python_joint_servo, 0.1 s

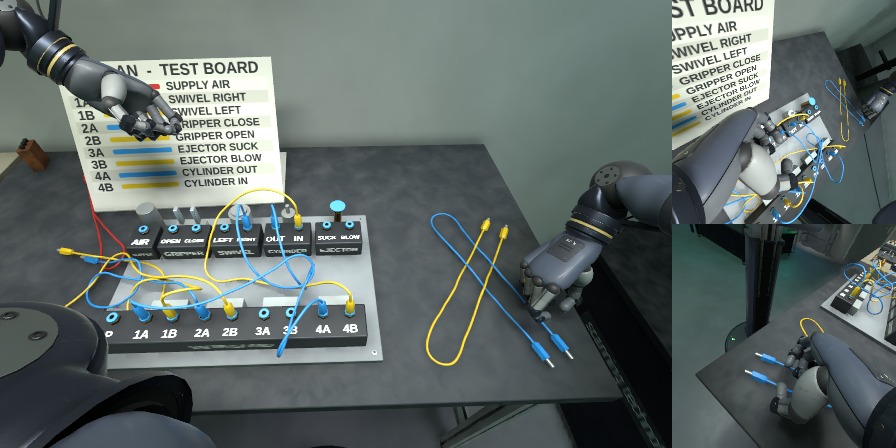R joints 93 23 -120 63 -41 94 80, 488 -178 28, -25 -28 -93, -74 68 0, 13, tips 17 27 107, 18 67 107, 6 43 75, -10 40 66, -21 39 59. L joints 56 97 -49 86 -42 90 -152, 383 450 247, -35 -82 -44, -81 3 58, 13, tips 17 -27 107, 17 -67 107, 7 -43 74, -10 -40 66, -21 -39 60. Torso joints 679. Base. Head 26 49. Camera 120 35 526, 59 29 -75, 44 -90 0
right.servo_j([1.623, 0.397, -2.093, 1.100, -0.722, 1.648, 1.400])
right.gripper.move(0.013)
right.move_thumb(0.017, 0.027, 0.107)
right.move_index(0.018, 0.067, 0.107)
right.move_middle(0.006, 0.043, 0.075)
right.move_ring(-0.010, 0.040, 0.066)
right.move_little(-0.021, 0.039, 0.059)
left.servo_j([0.984, 1.685, -0.852, 1.504, -0.738, 1.565, -2.660])
left.gripper.move(0.013)
left.move_thumb(0.017, -0.027, 0.107)
left.move_index(0.017, -0.067, 0.107)
left.move_middle(0.007, -0.043, 0.074)
left.move_ring(-0.010, -0.040, 0.066)
left.move_little(-0.021, -0.039, 0.060)
torso.move(0.679)
base.move(0.000, 0.000, 0.000)
head.move(0.452, 0.852)

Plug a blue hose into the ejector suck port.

right.servo_j([1.604, 0.418, -2.100, 1.117, -0.733, 1.617, 1.399])
right.move_little(-0.021, 0.039, 0.060)
left.gripper.move(0.014)
left.move_index(0.018, -0.067, 0.107)
left.move_middle(0.007, -0.044, 0.073)
